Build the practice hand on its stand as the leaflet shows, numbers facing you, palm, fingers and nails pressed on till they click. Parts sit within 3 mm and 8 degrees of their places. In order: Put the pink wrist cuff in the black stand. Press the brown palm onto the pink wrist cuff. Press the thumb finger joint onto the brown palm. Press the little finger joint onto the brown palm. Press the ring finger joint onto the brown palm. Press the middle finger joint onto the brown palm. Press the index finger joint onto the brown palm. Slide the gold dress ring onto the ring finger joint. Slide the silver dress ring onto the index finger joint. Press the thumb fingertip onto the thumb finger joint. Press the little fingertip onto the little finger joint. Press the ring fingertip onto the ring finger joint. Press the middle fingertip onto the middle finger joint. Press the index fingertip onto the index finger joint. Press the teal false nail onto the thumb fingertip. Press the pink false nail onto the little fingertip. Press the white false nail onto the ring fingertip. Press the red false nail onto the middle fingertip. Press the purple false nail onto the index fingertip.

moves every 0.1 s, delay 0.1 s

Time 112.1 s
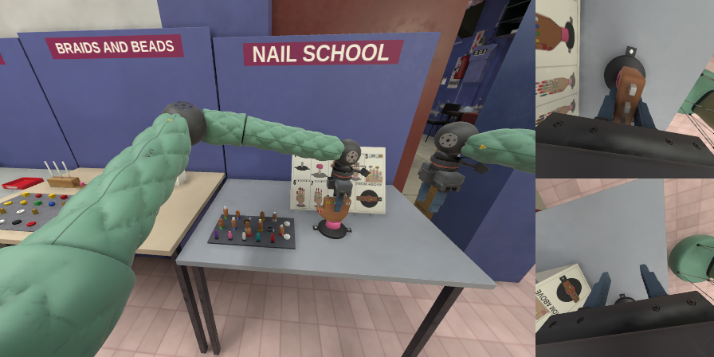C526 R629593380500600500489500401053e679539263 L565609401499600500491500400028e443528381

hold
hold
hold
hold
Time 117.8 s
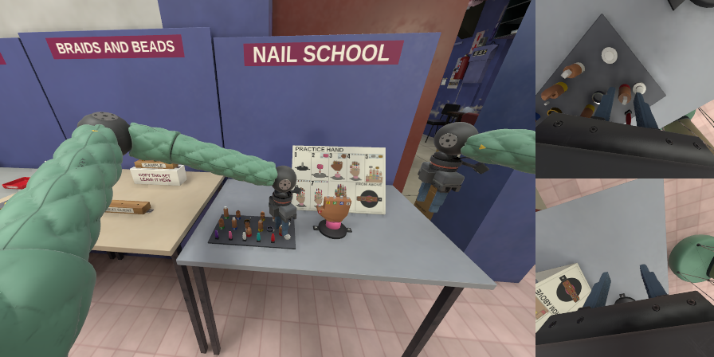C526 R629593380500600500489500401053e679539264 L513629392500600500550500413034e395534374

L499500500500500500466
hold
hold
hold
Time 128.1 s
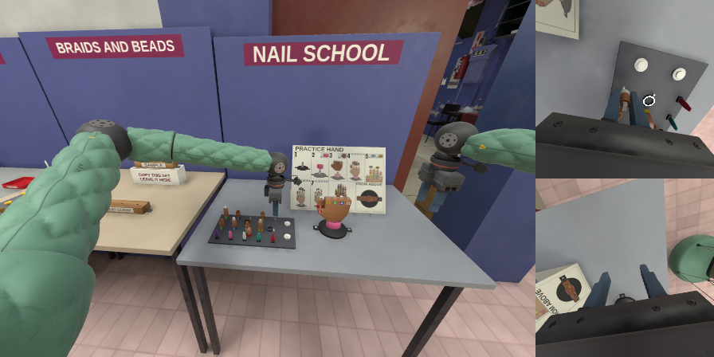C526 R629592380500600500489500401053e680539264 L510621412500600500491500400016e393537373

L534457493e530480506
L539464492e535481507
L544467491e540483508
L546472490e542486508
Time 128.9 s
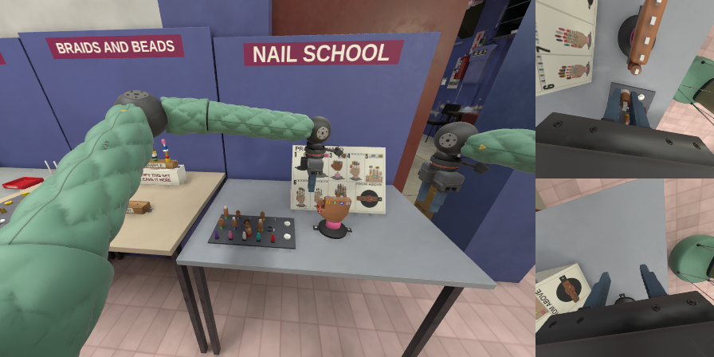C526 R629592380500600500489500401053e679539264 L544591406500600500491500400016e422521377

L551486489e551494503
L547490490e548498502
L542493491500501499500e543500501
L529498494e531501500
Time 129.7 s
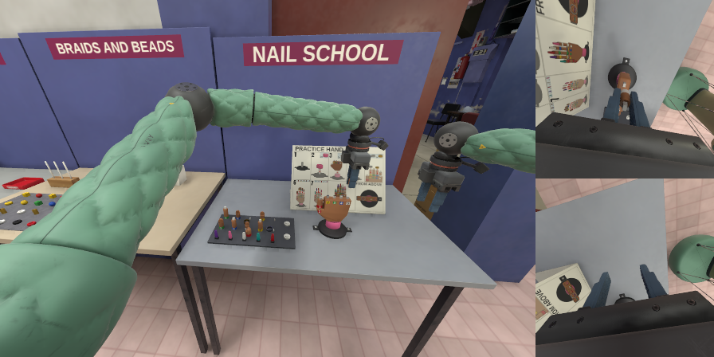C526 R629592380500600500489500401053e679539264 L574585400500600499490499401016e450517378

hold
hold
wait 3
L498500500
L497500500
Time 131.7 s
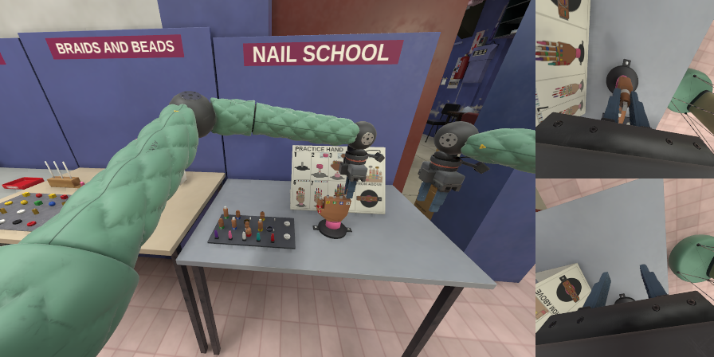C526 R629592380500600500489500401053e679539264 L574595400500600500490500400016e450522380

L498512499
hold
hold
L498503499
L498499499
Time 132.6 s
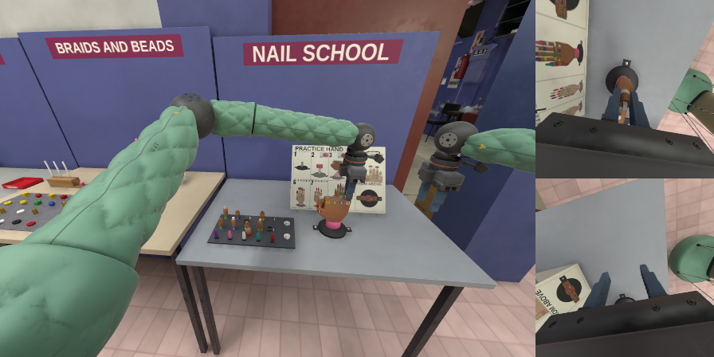C526 R629592380500600500489500401053e679538264 L574597400500600499490500401016e450523380

L499498499500500500518
hold
hold
hold
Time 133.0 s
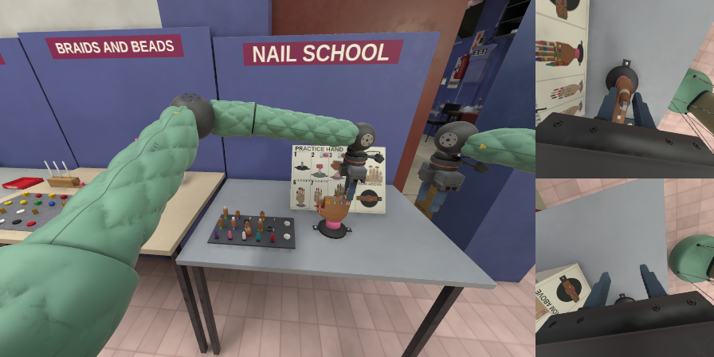C526 R629592380500600500489500401053e679539264 L574596400500600500490500400034e450523380

hold
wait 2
L494489499e499496499
L487479499e491490497
L470481499e474491497
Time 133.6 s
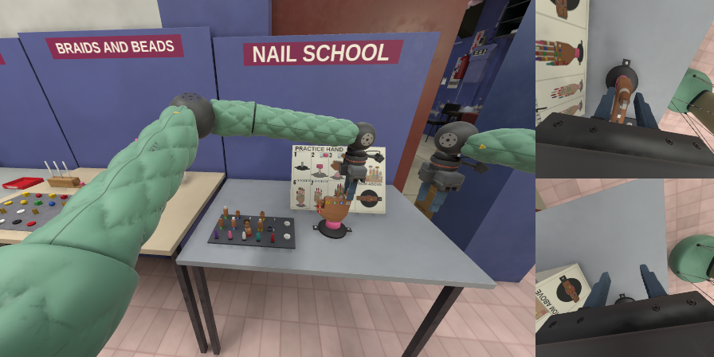C526 R629592380500600500489500401053e679539264 L573595400500600499490499401034e450522380

L453493499e459499499
L444502501e451504499
L444506500e451504497
L446508499e452506495
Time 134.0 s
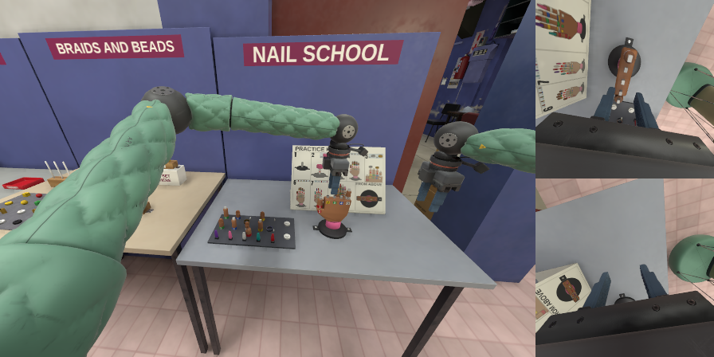C526 R629592380500600500489500401053e679539264 L556590400500600500490500401034e432519378

L445510499e451508493
L444512499e451511492
L445512499e453513491
L445513500e453511488
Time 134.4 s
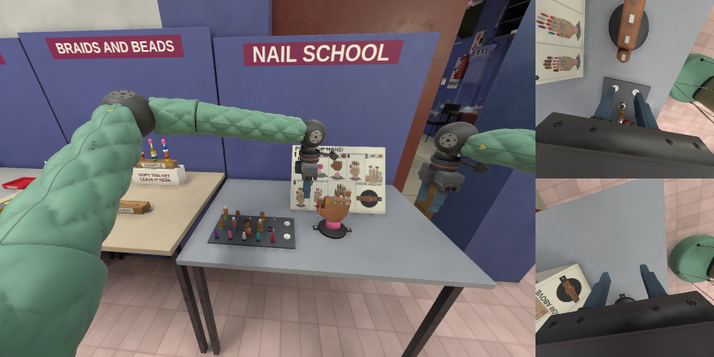C526 R629592380500600500489500401053e679539264 L533594400501600500490500401034e410522375

L445514499
L447513499
L445515499500499501500e455516483
L446516499e457514481
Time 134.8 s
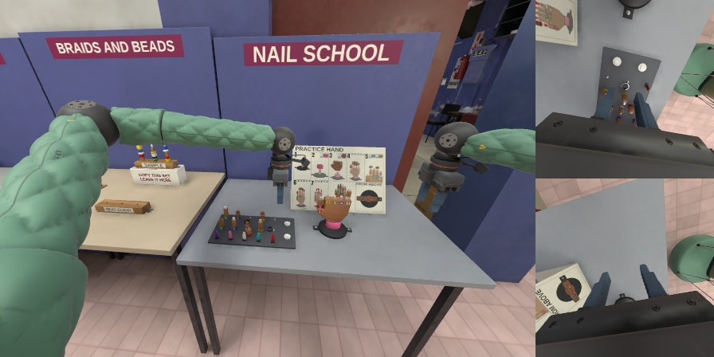C526 R629592380500600500489500401053e679539264 L509600400501600500490500401034e388528368

L446516499e457516479
L447518499500500500500e458518478
L449519500e460519477
L452519499e465519478
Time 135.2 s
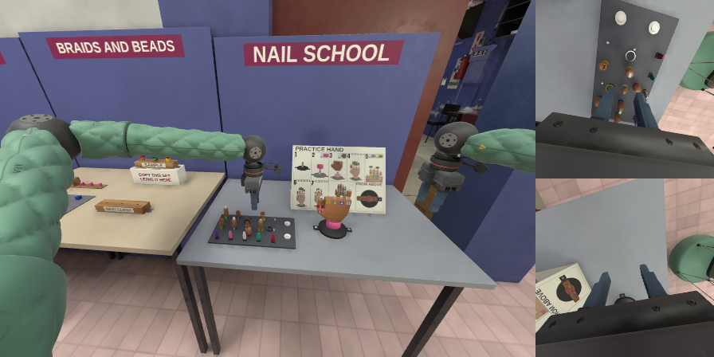C526 R629592380500600500489500401053e680539264 L487607400501600500491500400034e368534359

L459518499e471517480
L472515499
L485511499
L495505499
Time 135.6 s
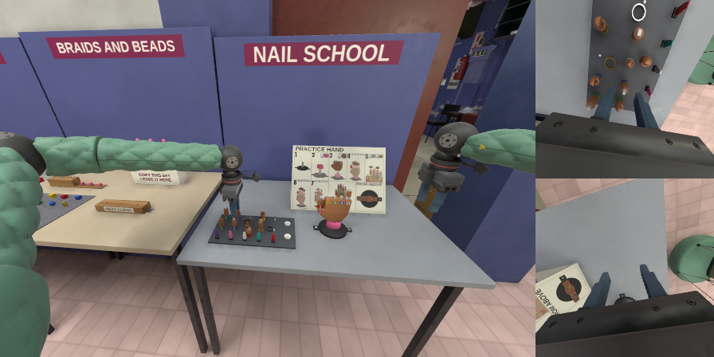C526 R629592380500600500489500401053e680539264 L469615400501600500491500400034e354542349

hold
hold
hold
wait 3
L502500499
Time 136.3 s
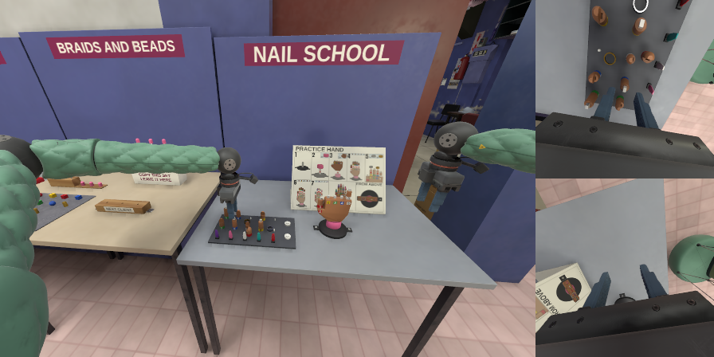C526 R629592380500600500489500401053e680539264 L468616400500600500491500400034e354542349

hold
L502500499
hold
hold
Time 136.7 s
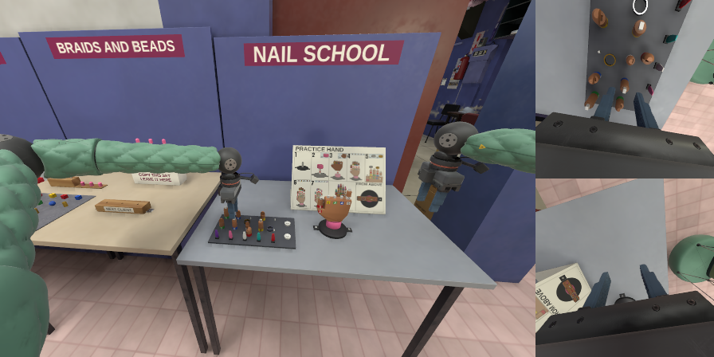C526 R629592380500600500489500401053e680539264 L469615400500600500491500400034e354542349

L500512499
L499524499
L499532499e505507506
L500532499
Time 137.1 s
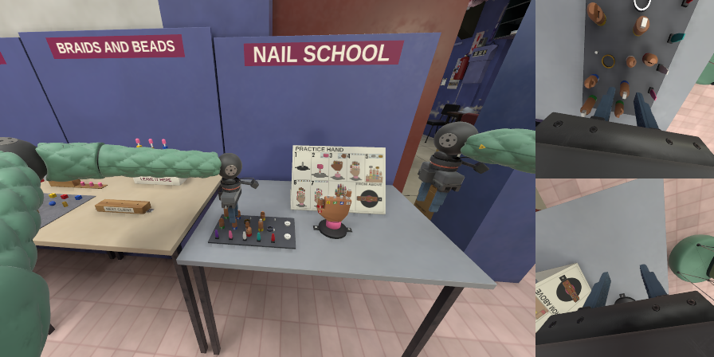C526 R629592380500600500489500401053e680539264 L468622400500600500491500400034e355544350

L501524499
L500515498
L500506499
L500502499
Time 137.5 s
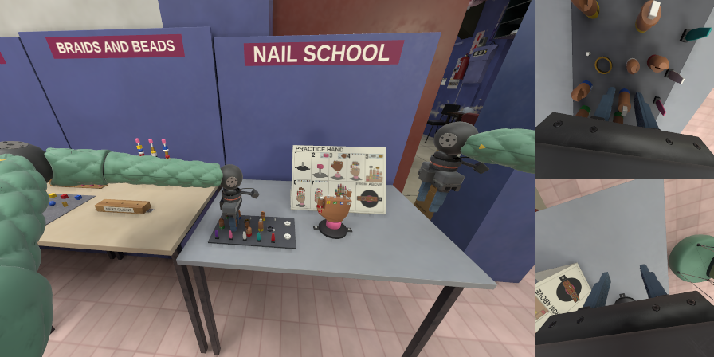C526 R629592380500600500489500401053e680539264 L468631400500600500491500400034e356547351

hold
L500500499501500500466
hold
hold
hold
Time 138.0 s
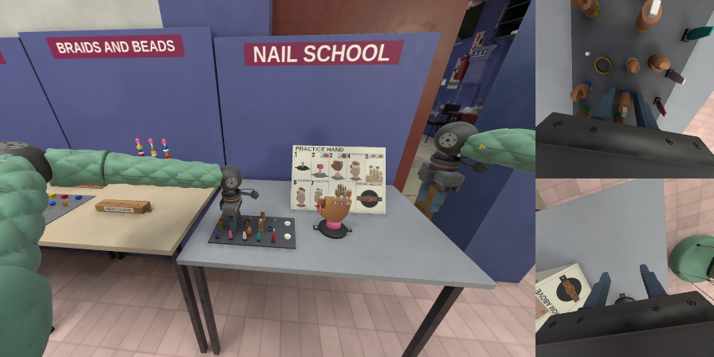C526 R629592380500600500489500401053e680539264 L468631400500600501491501400034e356547351

hold
hold
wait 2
L500487499
L503473499
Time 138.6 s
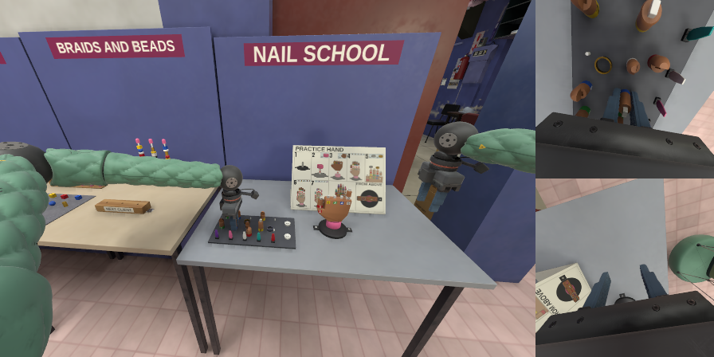C526 R629592380500600500489500401053e680539264 L468629400500600501491501400017e355546351

L517465499e515482509
L534465499
L545468500
L549472500
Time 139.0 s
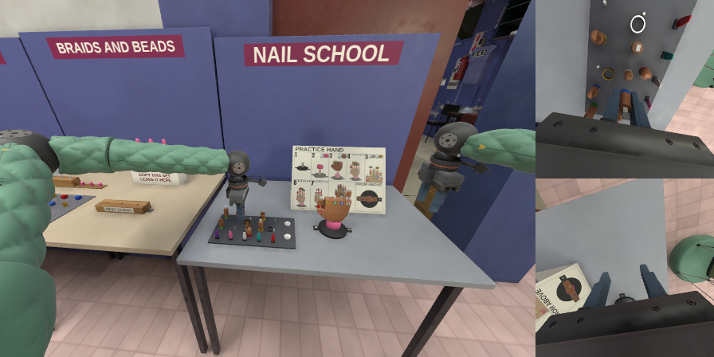C526 R629592380500600500489500401053e680539264 L478616400500600501491501400017e360541354

L549476499e544480525
L551476499e547478524
L552478499e546481522
L551479499e548485521
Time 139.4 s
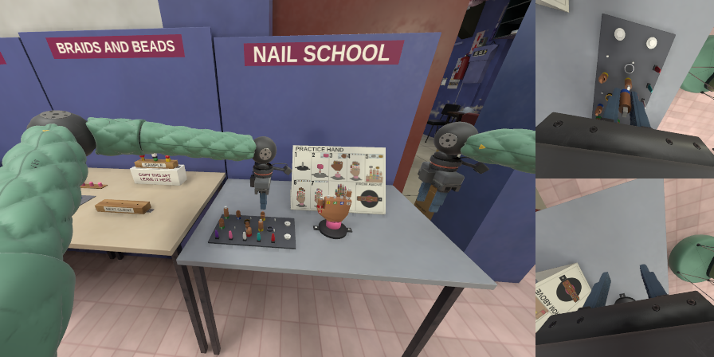C526 R629592380500600500489500401053e679539264 L500605400500600500491500400017e378532364

L552480499e549485519
L552480500e550486517
L552481500e551487515
L553482499e553489514
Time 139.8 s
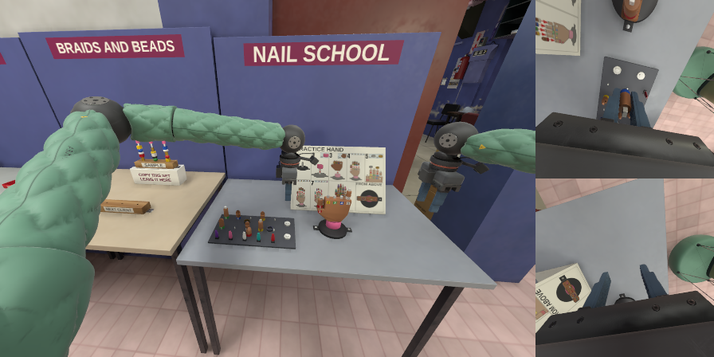C526 R629592380500600500489500401053e679539264 L522597400500600500491500400017e398525372

L553482499e552491512
L552483500500499499500e552490509
L553484500e554492508
L552485500e553495506
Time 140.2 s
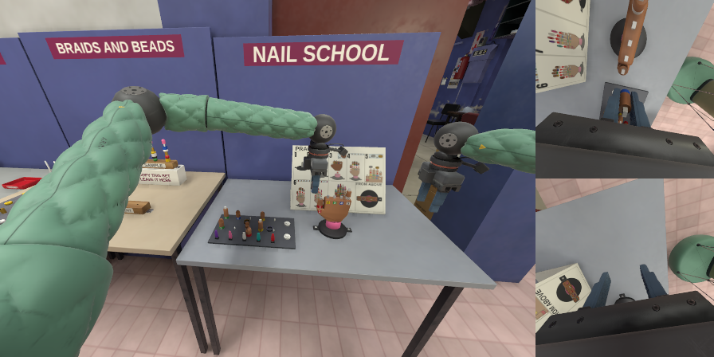C526 R629592380500600500489500401053e679539264 L545589400500600500492500400017e419519376

L550488499e552496504
L543492499
L531497500
L517501500
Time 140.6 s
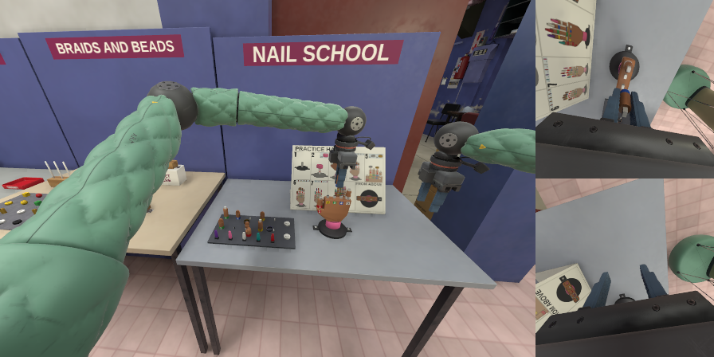C526 R629592380500600500489500401053e679539264 L567584400500600500492500400017e443517378

L505502500
hold
hold
hold
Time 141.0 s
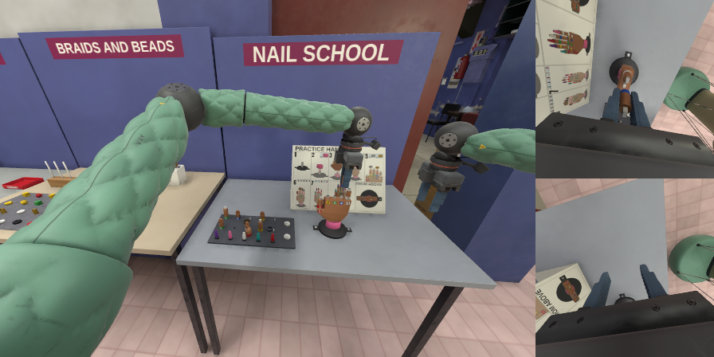C526 R629592380500600500489500401053e679539264 L569585401501600500492500400017e444517378

hold
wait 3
L497500499
L496500499
hold
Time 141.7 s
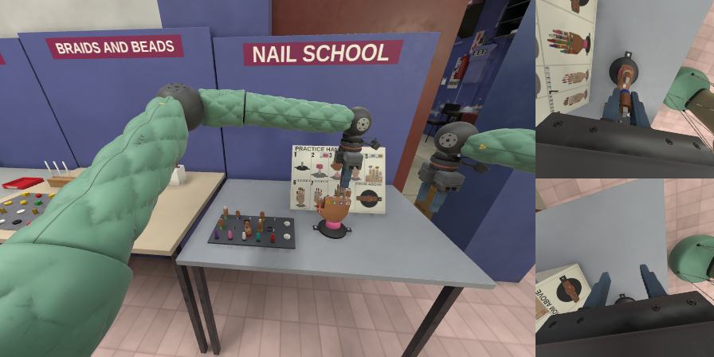C526 R629592380500600500489500401053e679539264 L568585400500600500492500400017e444517378

hold
hold
L499510500
L499519500e505508503
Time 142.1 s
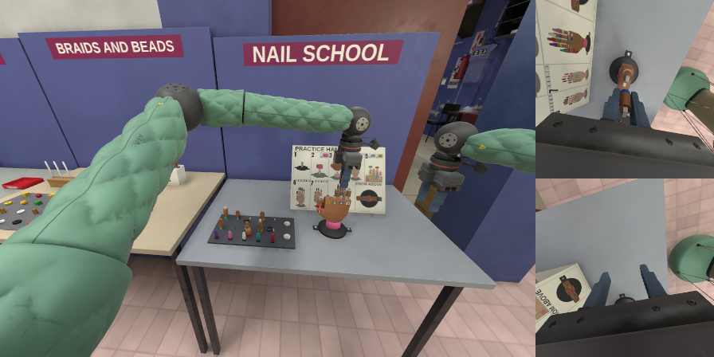C526 R629592380500600500489500401053e679539264 L568585401501600500492500400017e444517378

L499522500
L499517499
L499514499
L499510499
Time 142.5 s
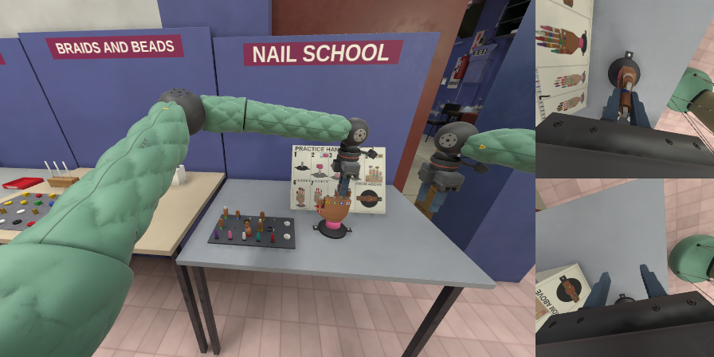C526 R629592380500600500489500401053e679539264 L568593401500600500492500400017e444520379

L499509499
L498509500
L498511500
L498512500
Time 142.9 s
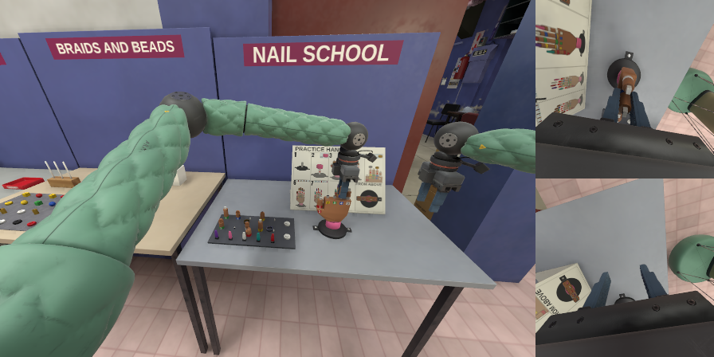C526 R629592380500600500489500401053e679539264 L568596401501600500492500400017e444522380

L498512499
hold
hold
L498503499
L498499499
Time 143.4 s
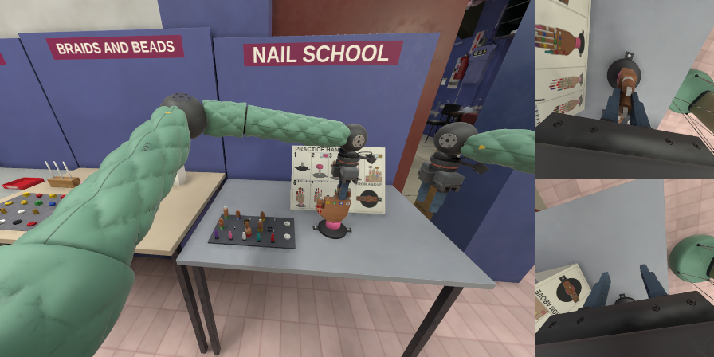C526 R629593380500600500489500401053e679539264 L568597401501600501492501400017e445523380

L498498499
Le504499500
hold
hold
